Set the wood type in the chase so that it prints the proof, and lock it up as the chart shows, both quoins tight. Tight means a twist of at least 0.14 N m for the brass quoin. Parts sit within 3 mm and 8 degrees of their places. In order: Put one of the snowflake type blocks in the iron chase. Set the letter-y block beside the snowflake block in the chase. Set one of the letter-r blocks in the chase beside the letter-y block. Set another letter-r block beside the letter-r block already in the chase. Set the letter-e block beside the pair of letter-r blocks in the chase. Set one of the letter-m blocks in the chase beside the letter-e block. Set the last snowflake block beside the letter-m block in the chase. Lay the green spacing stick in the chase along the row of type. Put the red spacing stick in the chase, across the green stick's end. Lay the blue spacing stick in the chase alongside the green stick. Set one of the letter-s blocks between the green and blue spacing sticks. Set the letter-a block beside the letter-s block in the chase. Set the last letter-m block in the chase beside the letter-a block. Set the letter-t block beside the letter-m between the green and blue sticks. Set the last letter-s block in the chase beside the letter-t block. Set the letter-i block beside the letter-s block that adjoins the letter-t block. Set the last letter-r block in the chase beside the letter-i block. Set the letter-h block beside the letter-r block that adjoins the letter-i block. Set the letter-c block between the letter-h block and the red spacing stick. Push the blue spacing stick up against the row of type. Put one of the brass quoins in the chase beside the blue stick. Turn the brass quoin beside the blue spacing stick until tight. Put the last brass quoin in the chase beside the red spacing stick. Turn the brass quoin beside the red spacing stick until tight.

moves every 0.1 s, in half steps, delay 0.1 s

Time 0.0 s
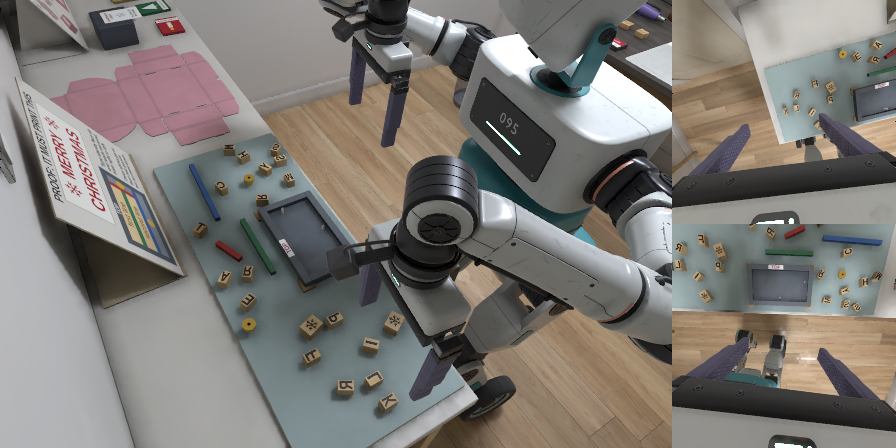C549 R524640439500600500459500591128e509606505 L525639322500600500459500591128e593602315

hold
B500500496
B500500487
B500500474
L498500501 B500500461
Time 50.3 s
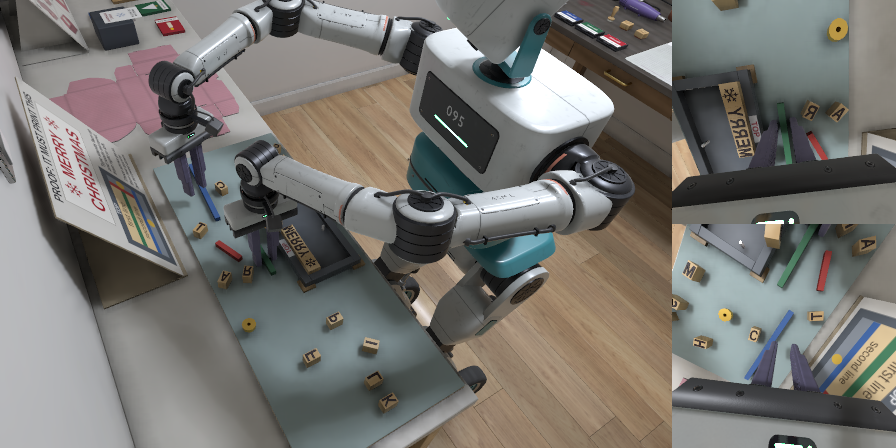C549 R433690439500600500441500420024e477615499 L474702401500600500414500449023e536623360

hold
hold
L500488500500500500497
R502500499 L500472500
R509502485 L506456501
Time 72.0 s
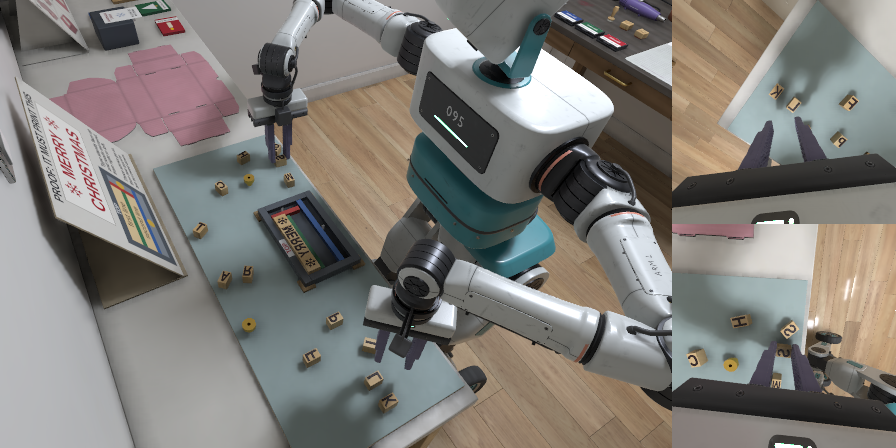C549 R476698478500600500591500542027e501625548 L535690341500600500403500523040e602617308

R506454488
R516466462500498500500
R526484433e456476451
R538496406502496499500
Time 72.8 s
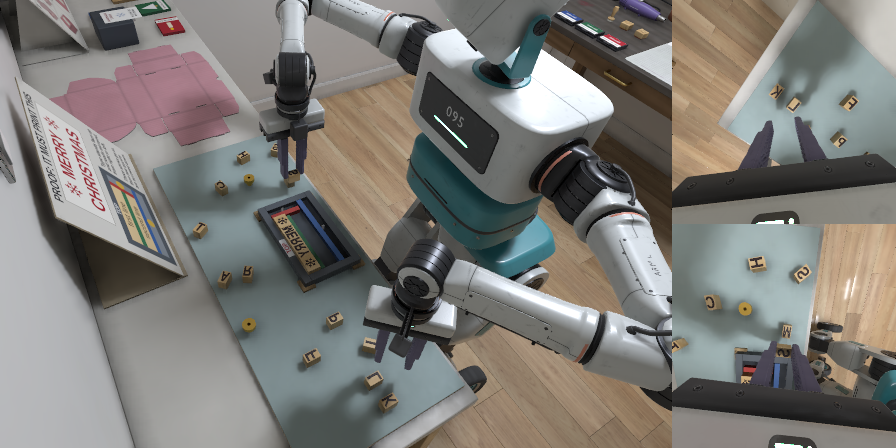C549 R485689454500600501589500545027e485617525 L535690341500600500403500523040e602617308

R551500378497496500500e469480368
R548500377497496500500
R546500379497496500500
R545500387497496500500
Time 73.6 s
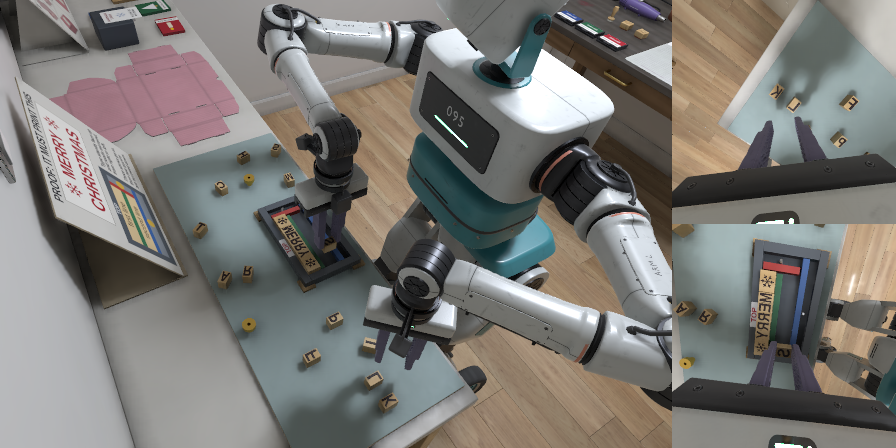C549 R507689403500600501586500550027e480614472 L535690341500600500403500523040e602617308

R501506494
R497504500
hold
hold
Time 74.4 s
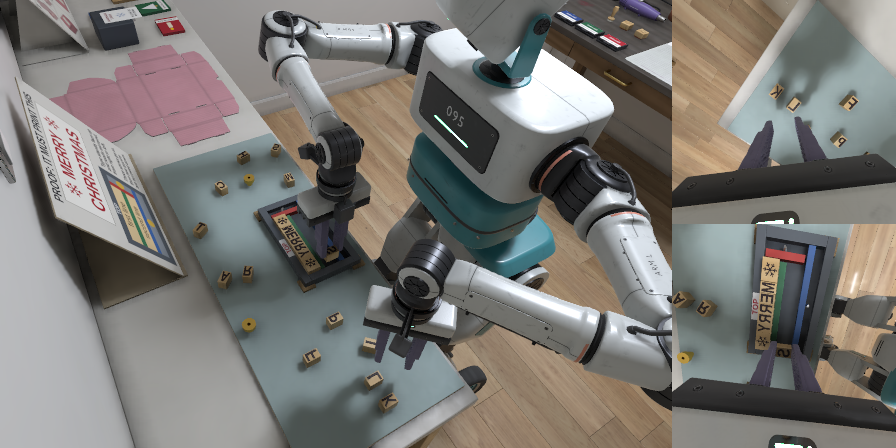C549 R507691400500600500586500551027e480615470 L535690341500600500403500523040e602617308

R500526500
R499520498
R500512497
R503504498500500500514
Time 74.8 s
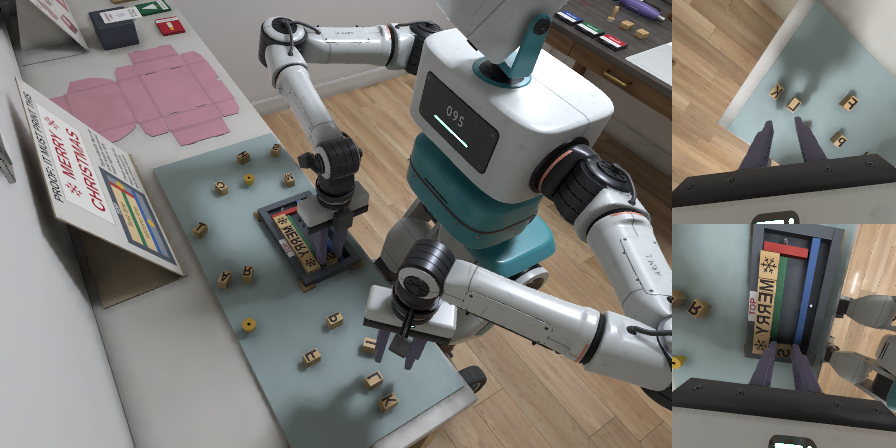C549 R507697400500600500586500551027e480618469 L535690341500600500403500523040e602617308

R503500498500500500506
hold
hold
hold
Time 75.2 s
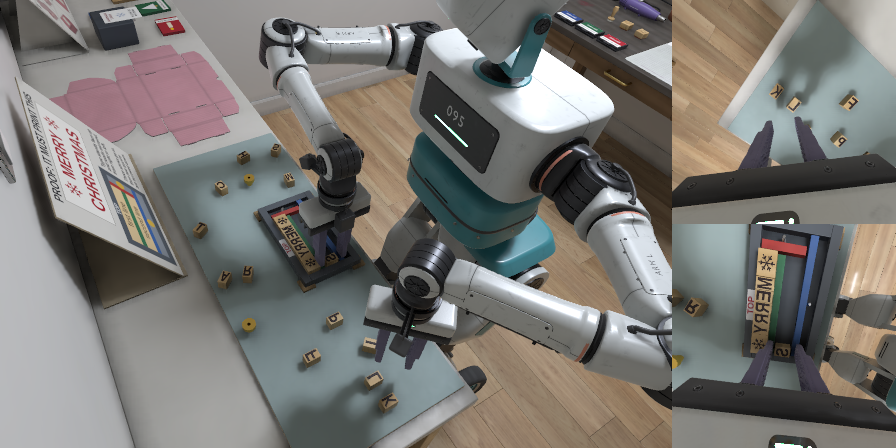C549 R508697400500600500586500551041e480619469 L535690341500600500403500523040e602617308

hold
hold
hold
R500490500
R497482500500500500507
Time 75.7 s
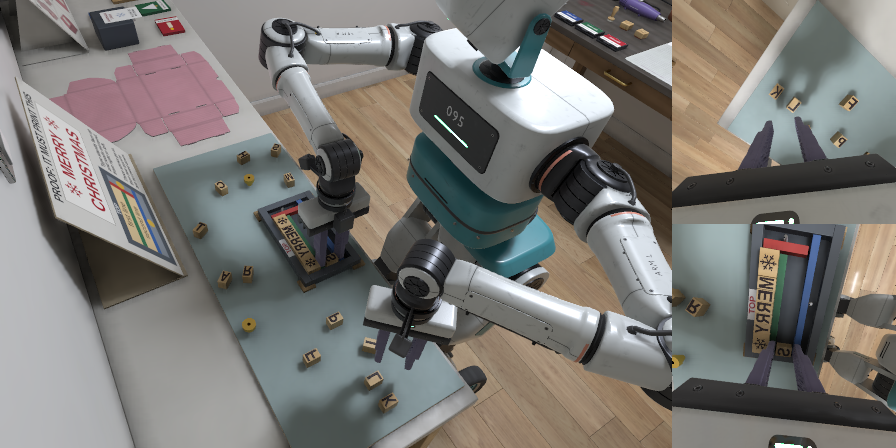C549 R508697400500600500586500551033e480619469 L535690341500600500403500523040e602617308

R486478498500494500500
R469478494500488500500
R442486485500476500500
R416496478501464502500e500502500
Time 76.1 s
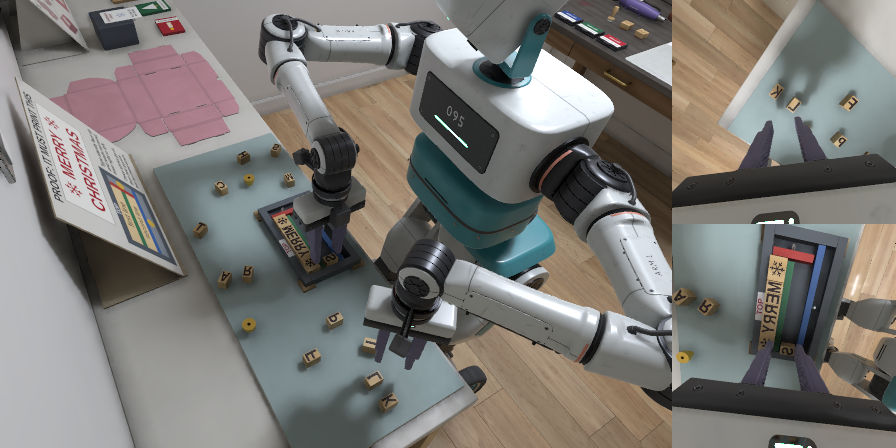C549 R505693399500600500584500555040e480617470 L535690341500600500403500523040e602617308

R398502474500458500500e501508492
R391500472500454500500e503510488
R388500472500452500500
R388502472500454503500
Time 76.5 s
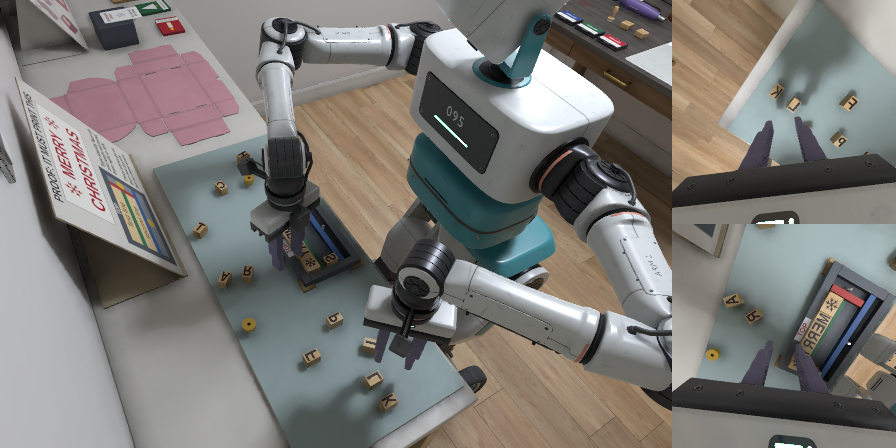C549 R483692394501600500563499577040e480619468 L535690341500600500403500523040e602617308

R394500472500456503500
R404500477500460503500
R431502484500470503500
R458500490500482503500
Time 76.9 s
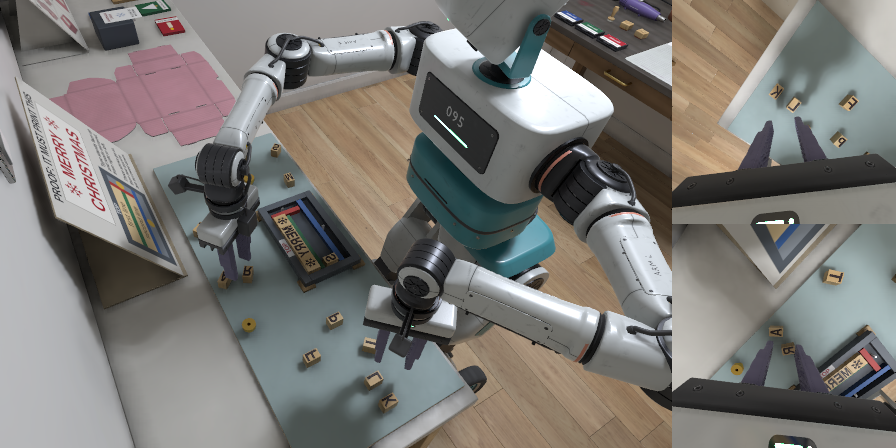C549 R460692388501600501535499594040e483622459 L535690341500600500403500523040e602617308

R481500492498492504500 L500500500
hold
hold
R500500500500500500500
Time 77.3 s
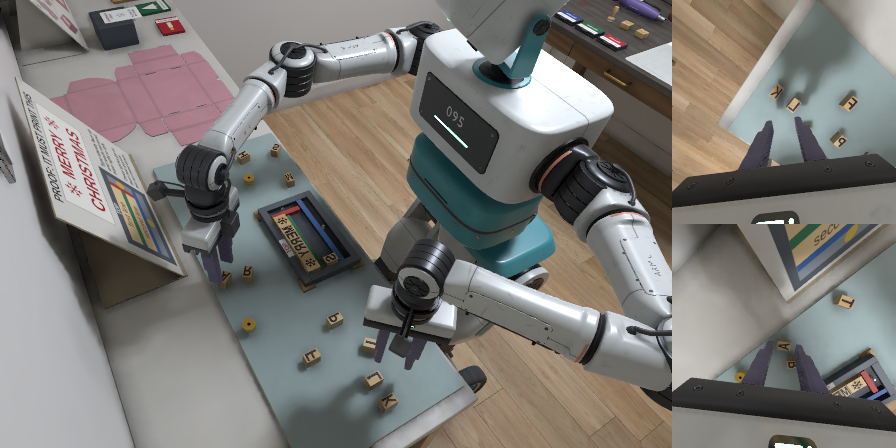C549 R455692386500600500527500596040e485623455 L535690341500600500403500523040e602617308

hold
hold
R500510500
R500520500
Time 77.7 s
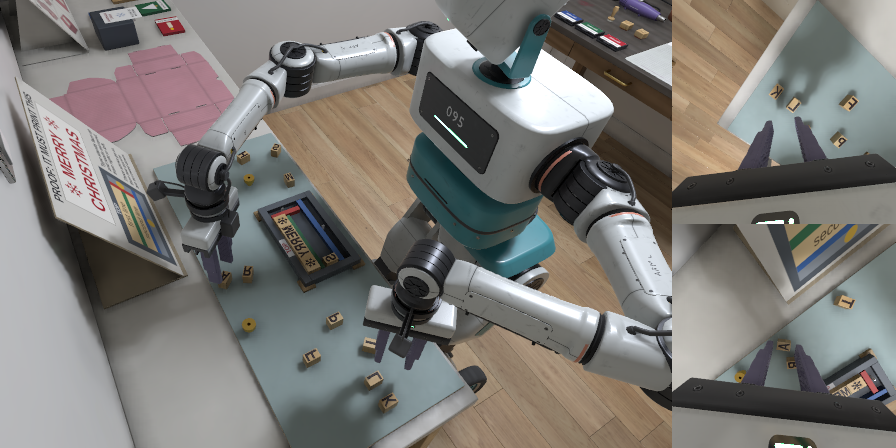C549 R455692386500600500527500596040e485623455 L535690341500600500403500523040e602617308

R500526500
R499526498
R499520498
R500514500
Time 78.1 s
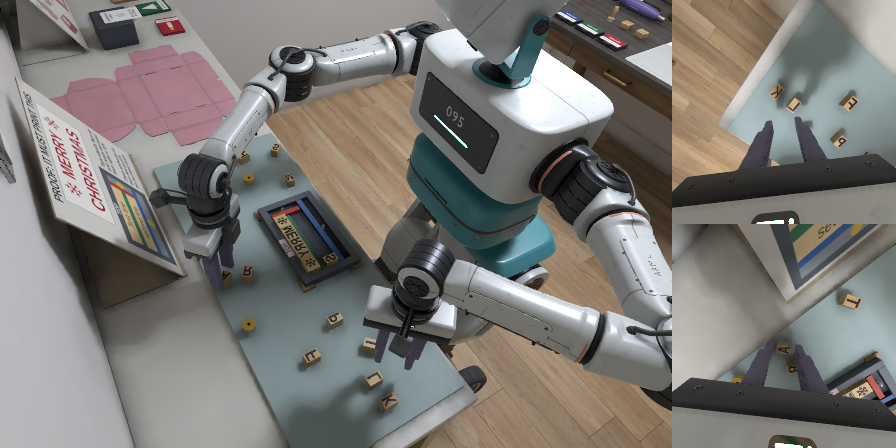C549 R455697386500600500527500596040e485625455 L535690341500600500403500523040e602617308

hold
R498502501
R498500501500500500483
hold
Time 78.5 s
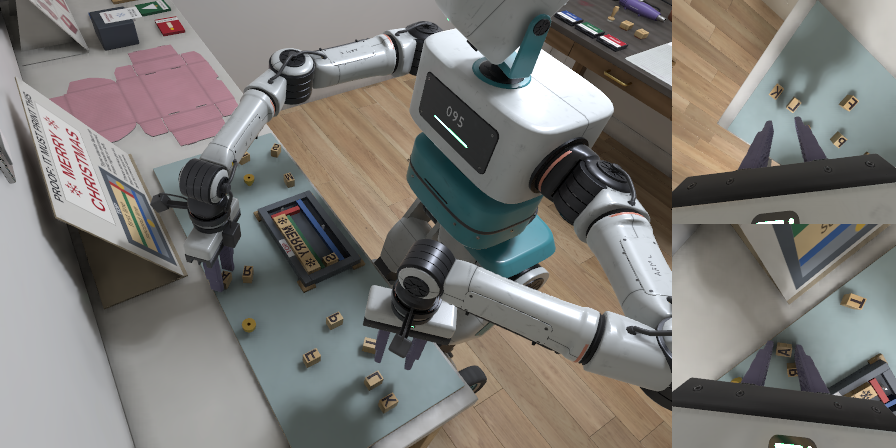C549 R455699386500600500527500596040e485626455 L535690341500600500403500523040e602617308

hold
hold
hold
hold
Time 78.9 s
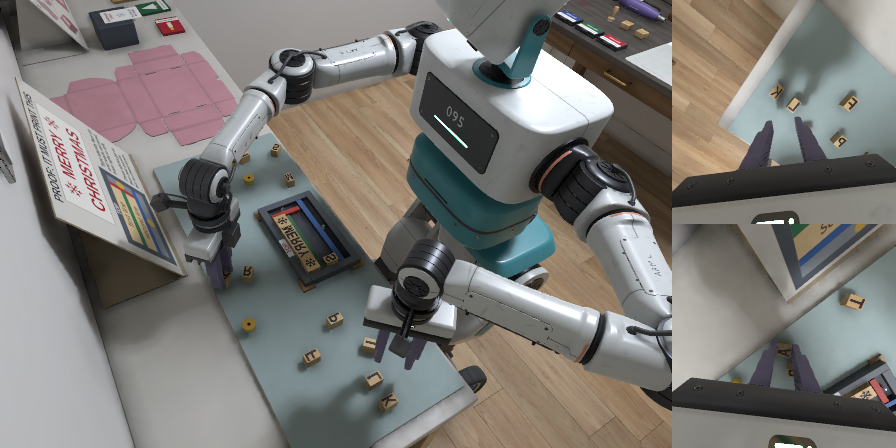C549 R455699387500600500527500596027e485626455 L535690341500600500403500523040e602617308

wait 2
R500486500
R502472499
R506458501
R514454504500504500500
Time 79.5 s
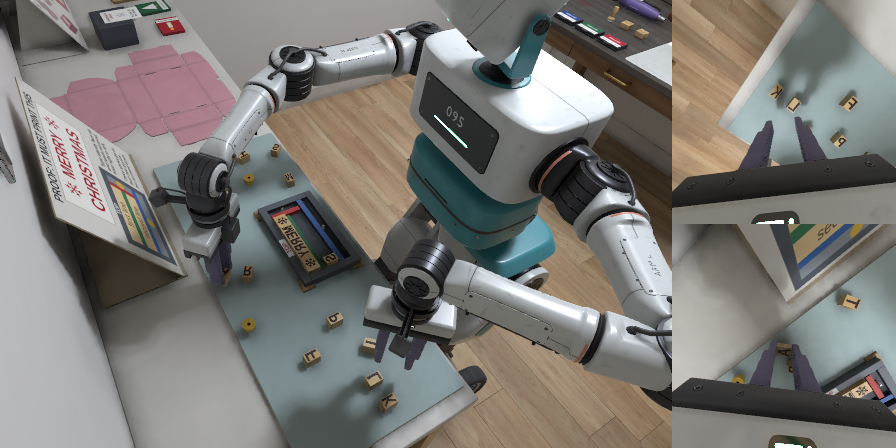C549 R455695386500600500527500596027e485625455 L535690341500600500403500523040e602617308

R536466513500516500500
R564484523500530497500
R593494533500540497500
R614498540500548497500
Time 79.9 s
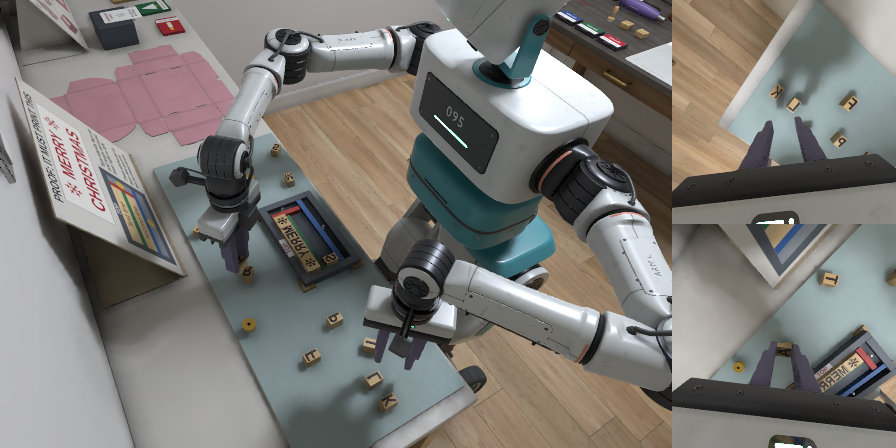C549 R463689389499600500538500592027e482620462 L535690341500600500403500523040e602617308

R622500541502552499500e489478547
R622502541500554497500
R614502540500550497500
R601502537500544497500
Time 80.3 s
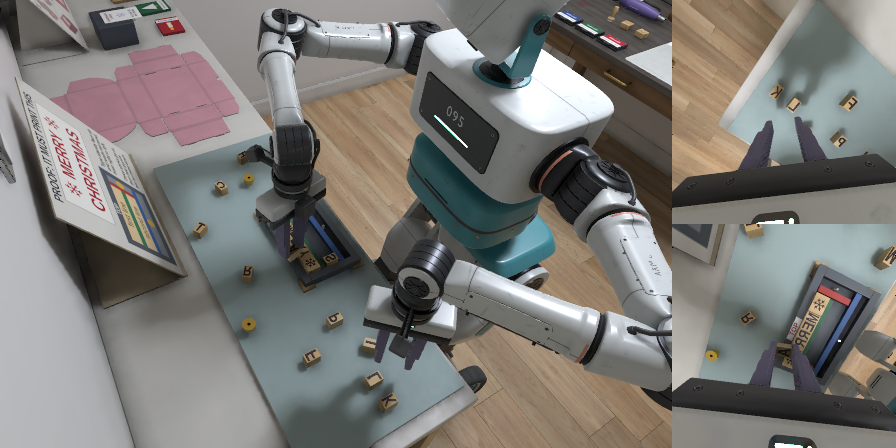C549 R491689399499600499573501568027e479616473 L535690341500600500403500523040e602617308

R574502525503532498500
R545504515503520498500
R522506505500510497500
R508506501
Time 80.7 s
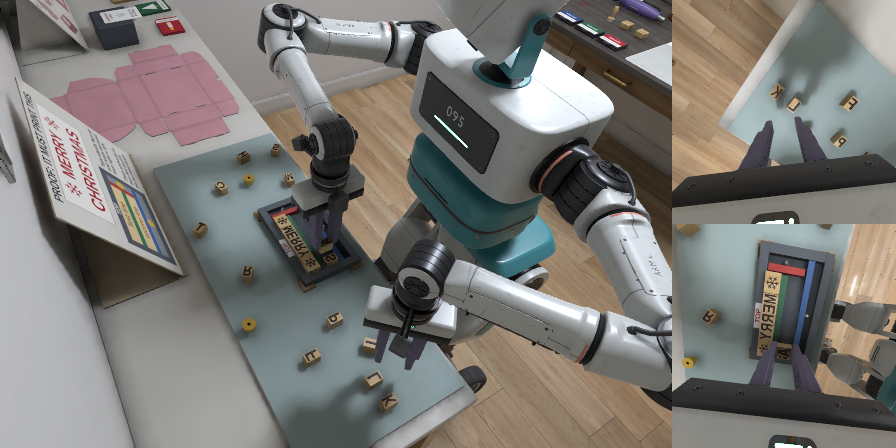C549 R504689404499600501585500552027e479614474 L535690341500600500403500523040e602617308

R500504500
hold
hold
hold
R500506500
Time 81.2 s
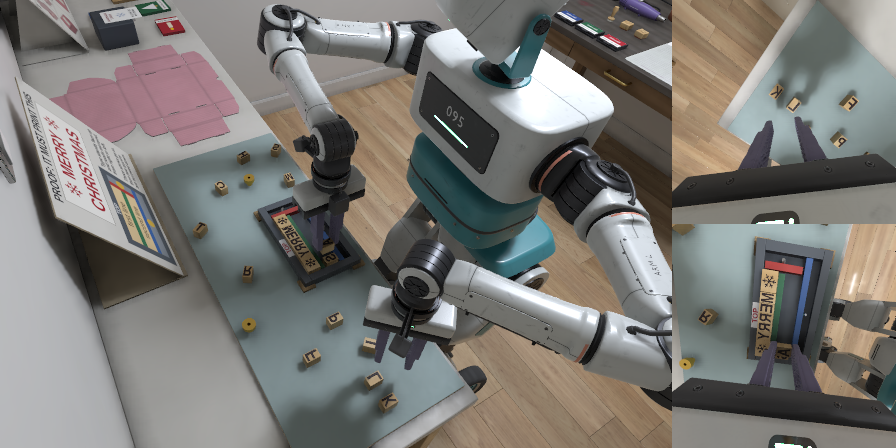C549 R505690404500600500586500551027e479614474 L535690341500600500403500523040e602617308

R500512500
R500520500
R500526500
R500526500
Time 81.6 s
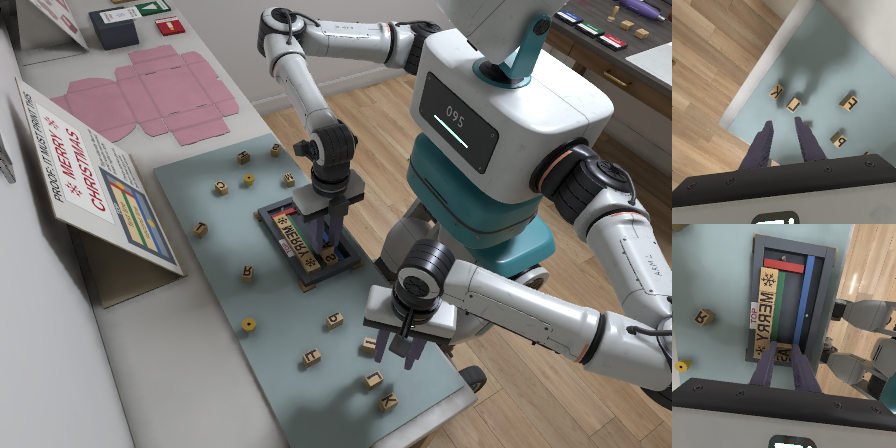C549 R505694404500600500586500551027e479616474 L535690341500600500403500523040e602617308

R502522499
R500512497
R502504496500500500515
R500500497500500500506
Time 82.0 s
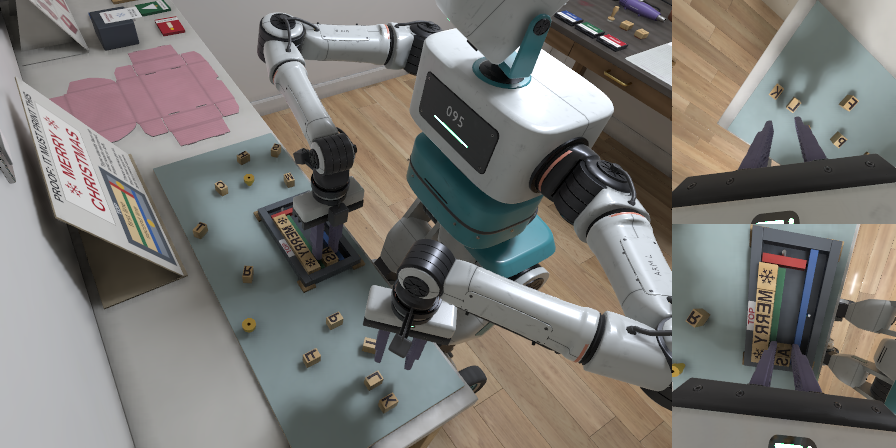C549 R505697404500600500586500551027e479618473 L535690341500600500403500523040e602617308

R502500499
hold
hold
R495500497
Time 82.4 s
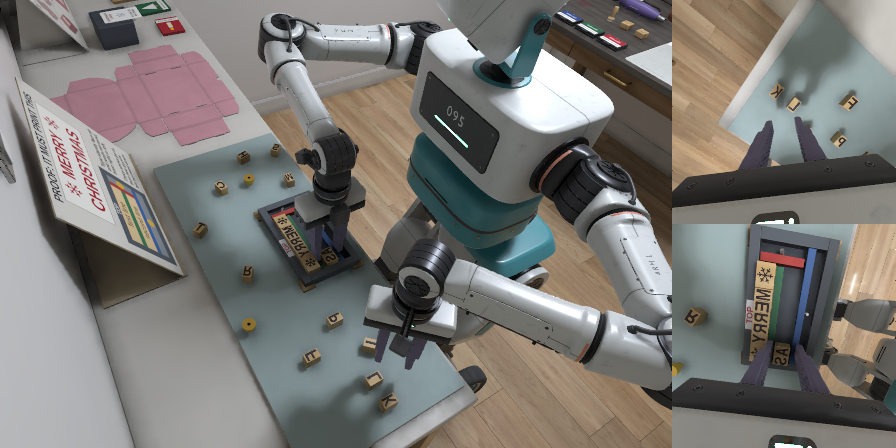C549 R506697404500600500586499551038e479618473 L535690341500600500403500523040e602617308

hold
hold
hold
hold
R500490500
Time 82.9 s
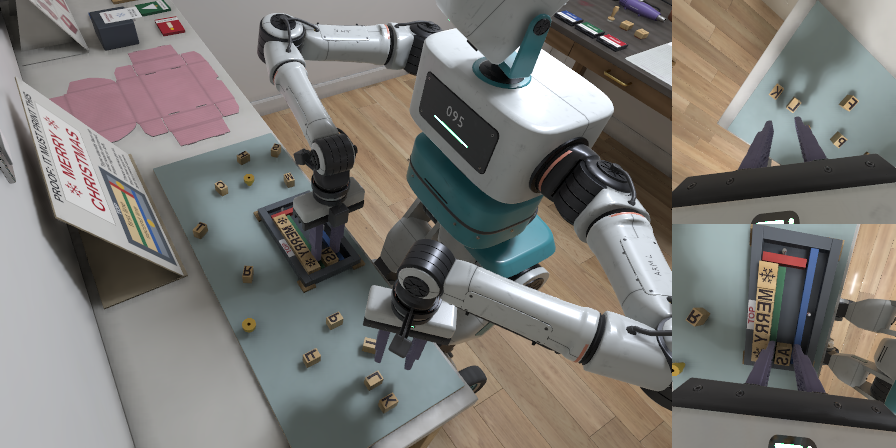C549 R506697403500600500586500551033e479618473 L535690341500600500403500523040e602617308

R500480503500498500507
R494478515500490500500
R487480531500476500500
R475488561500454500500
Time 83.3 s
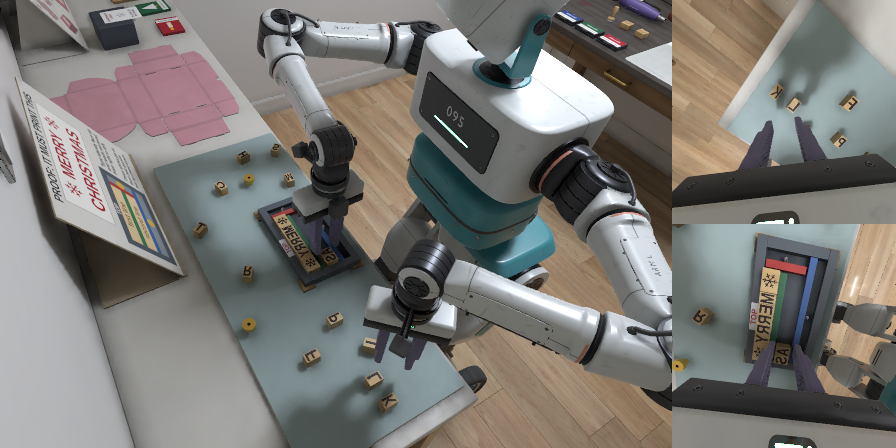C549 R505694405500600500584500554033e479617475 L535690341500600500403500523040e602617308

R463496588500432500500e491498594
R455500607500418500500e497502618
R452500616501412502500e507508630
R450500620501410502500e521510632
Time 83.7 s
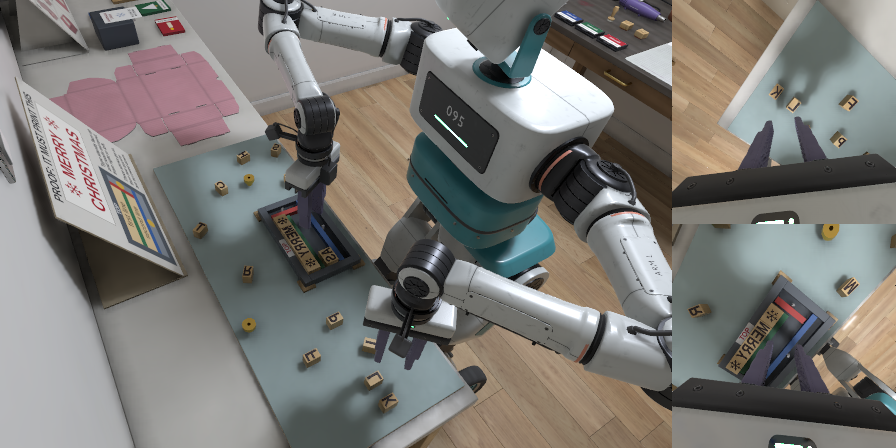C549 R496692426500600499543501590040e477616495 L535690341500600500403500523040e602617308

R451500618503408500500
R453500611503414500500
R457502601503424500500
R469502573503444500500
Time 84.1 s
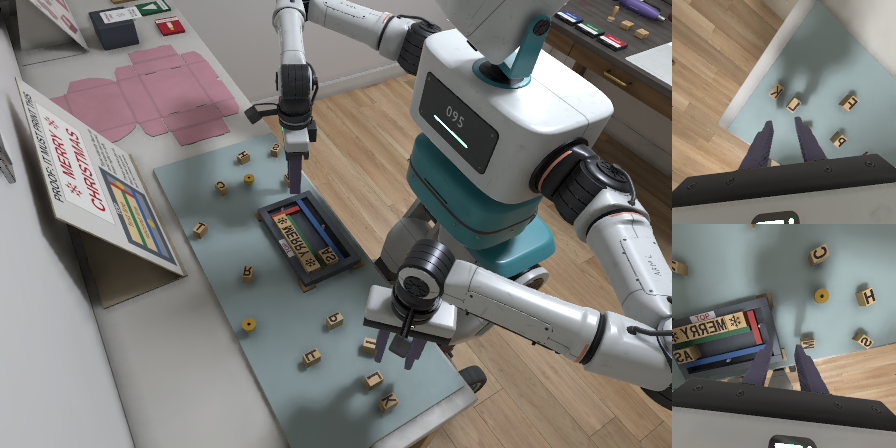C549 R486692451500600499478501598040e484620524 L535690341500600500403500523040e602617308

R482500545503466500500
R491500520503484500500
hold
hold
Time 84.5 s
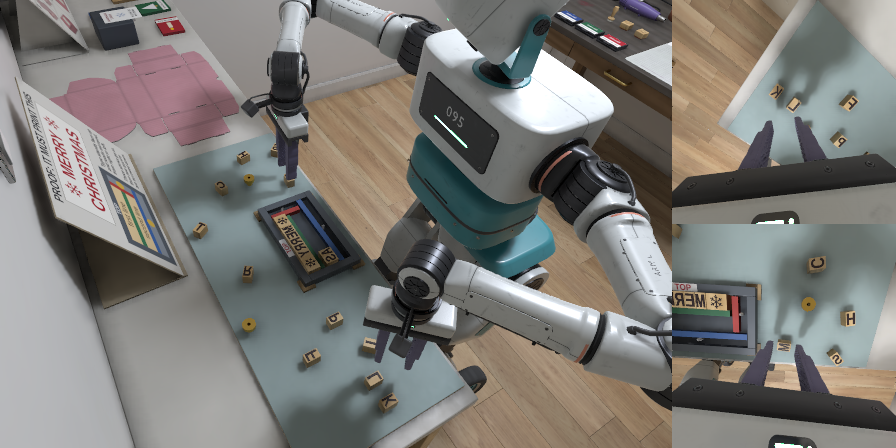C549 R482692459500600499457500590040e490622534 L535690341500600500403500523040e602617308

R500500500500500500500
hold
hold
R500510500
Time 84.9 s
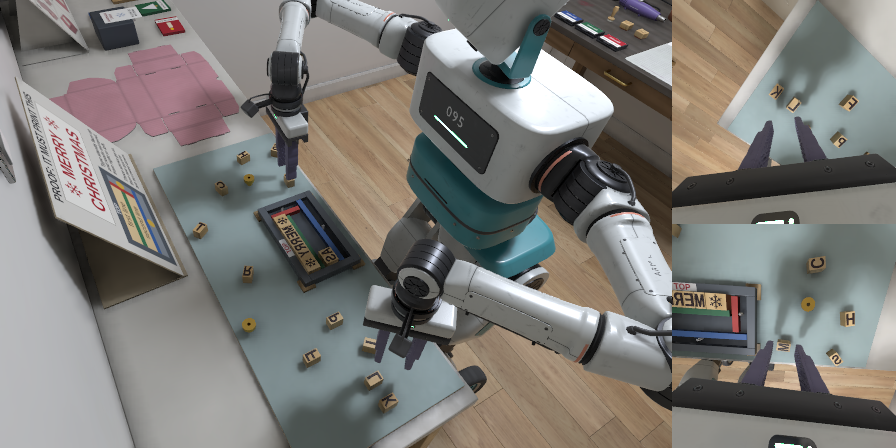C549 R482693459500600500456500590040e490622534 L535690341500600500403500523040e602617308

R500522500
R500526500
R500524500
R500520500
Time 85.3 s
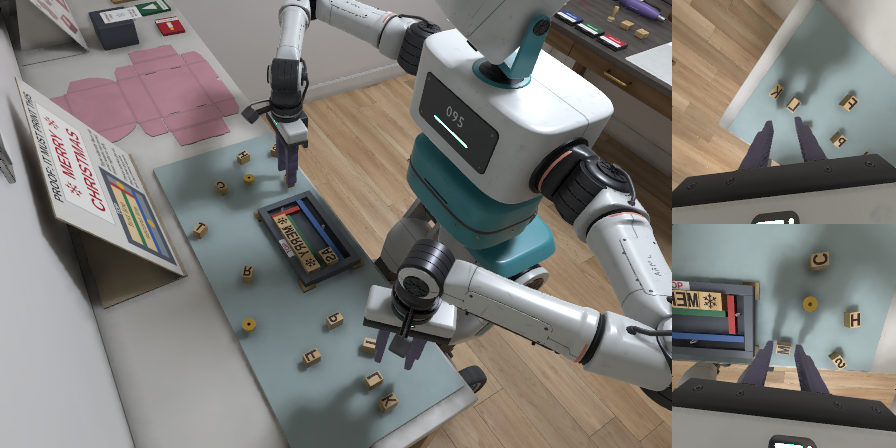C549 R482696459500600500456500590040e489623534 L535690341500600500403500523040e602617308

R500514500
hold
R500502500
R500500500500500500483
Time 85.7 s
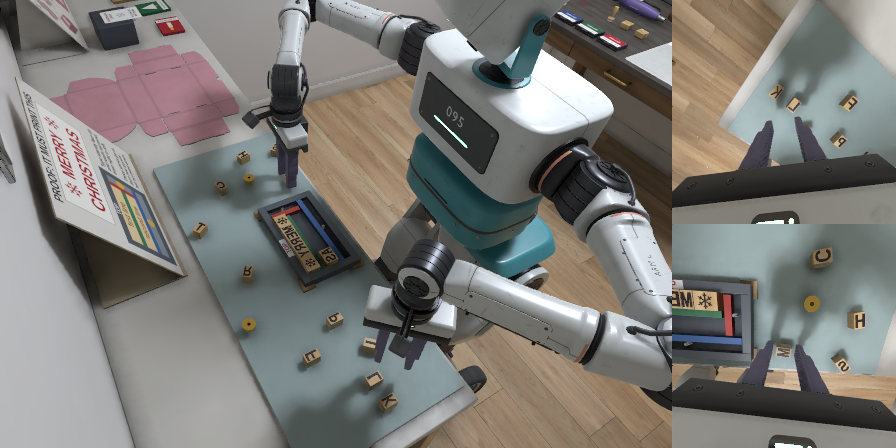C549 R482699459500600500456500590040e489624534 L535690341500600500403500523040e602617308

hold
hold
hold
hold
hold
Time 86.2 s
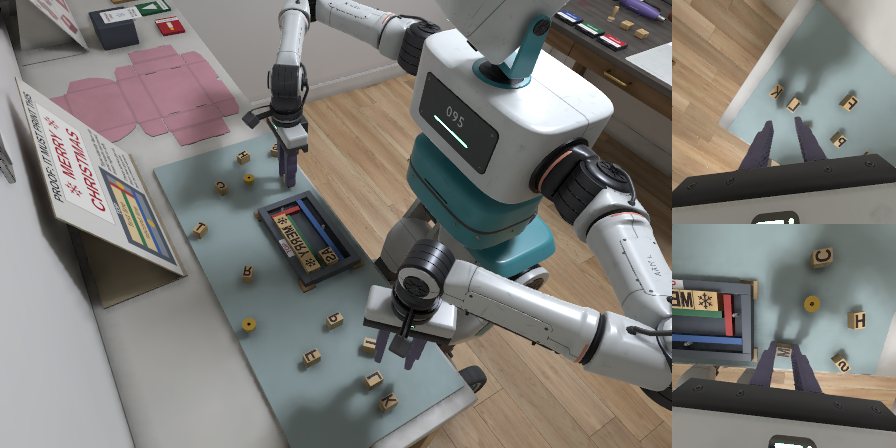C549 R482699459500600500456500590027e489624534 L535690341500600500403500523040e602617308

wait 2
R500488500
R502472499e500482497
R503458495500504500500
R504454486502510499500
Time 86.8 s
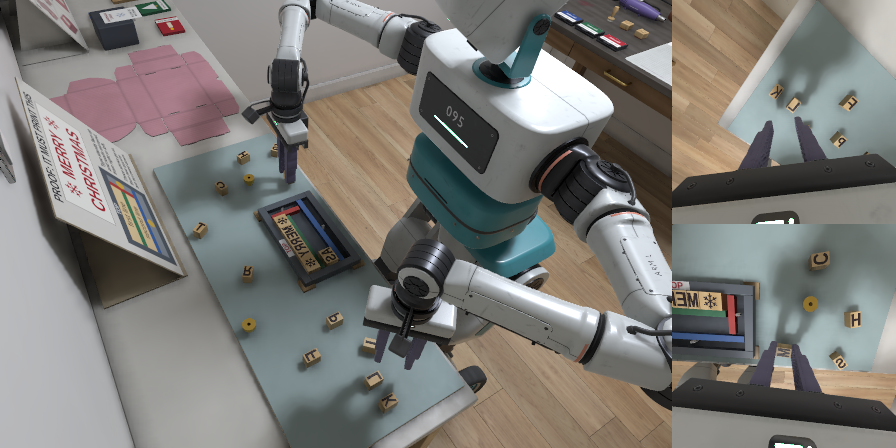C549 R482696459500600500456500590027e489623534 L535690341500600500403500523040e602617308

R514468463502530499500
R524484434500554500500
R536494407500576500500
R543498391500590500500e459476387
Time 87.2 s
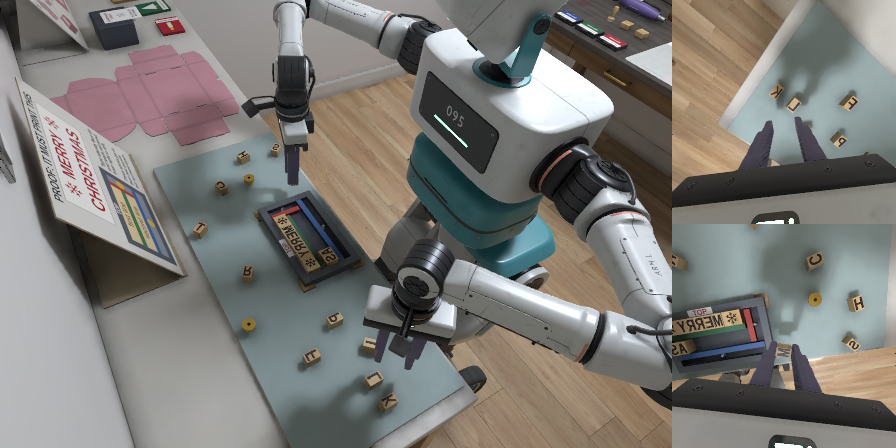C549 R486689449500600501486499599027e485619526 L535690341500600500403500523040e602617308

R549500382498598501500
R549500379497602500500
R546500384497598500500
R540500396497588500500
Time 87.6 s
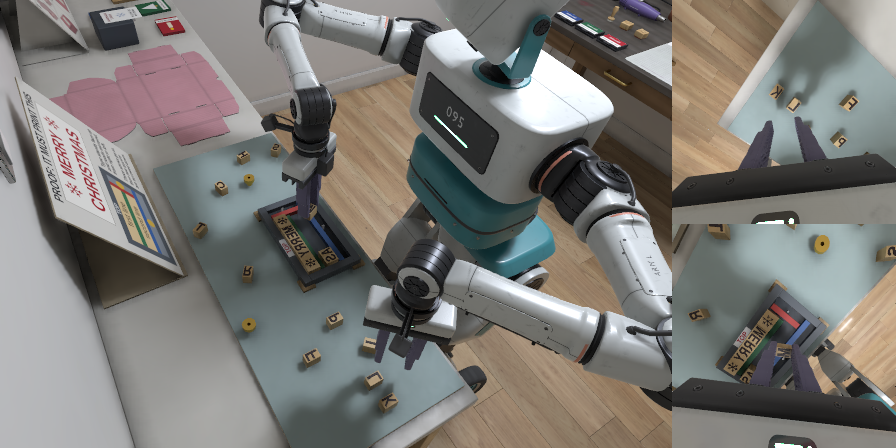C549 R497689423500600501557499582027e478614498 L535690341500600500403500523040e602617308

R531502424497564500500
R519504454497540500500
R508506478497520500500
R499506493
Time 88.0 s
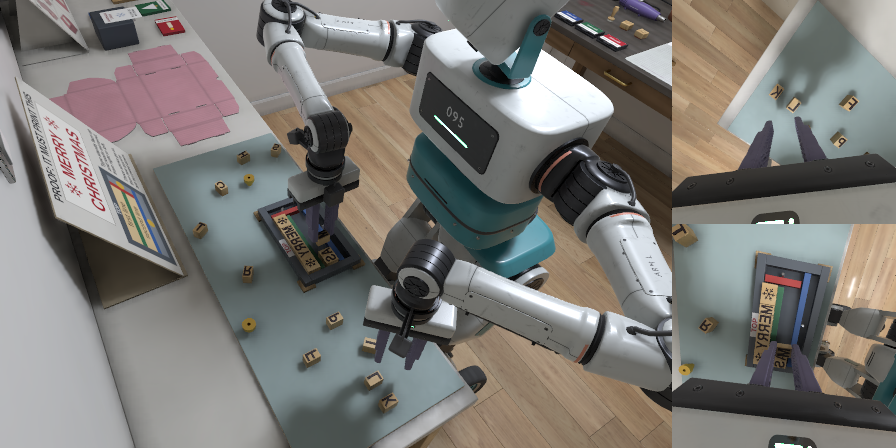C549 R503690408500600501586499552027e478613479 L535690341500600500403500523040e602617308

R499504498
hold
hold
R500504503
R500512503
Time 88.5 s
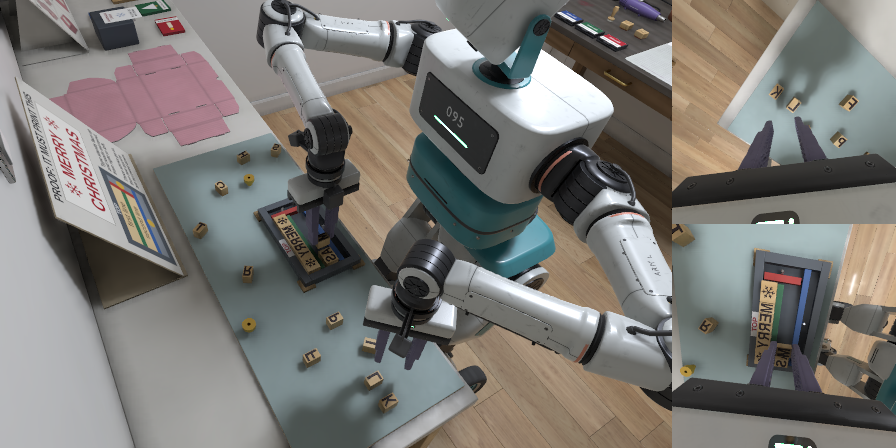C549 R503690408500600500586500551027e478614478 L535690341500600500403500523040e602617308

R501520502
R500528500
R500526500
R500520500498500501500e500502497
